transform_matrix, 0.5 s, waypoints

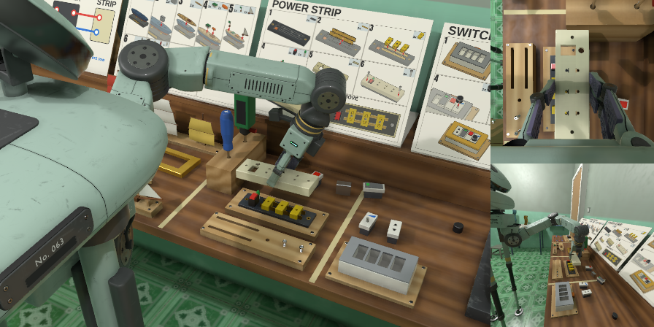R 687 -140 99, 2 41 -91, 100 -5 -1, 56. Base. Camera -268 -514 795, 75 36 -55, 43 -90 -1
matrix: 0.051 0.999 0.017 0.687 0.912 -0.053 0.407 -0.140 0.407 -0.005 -0.913 0.099; gripper: 0.056
base: 0.000 0.000 0.000

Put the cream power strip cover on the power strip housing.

matrix: 0.048 0.999 0.025 0.700 0.911 -0.054 0.410 -0.158 0.410 0.003 -0.912 0.081; gripper: 0.047
base: 0.000 -0.001 0.000
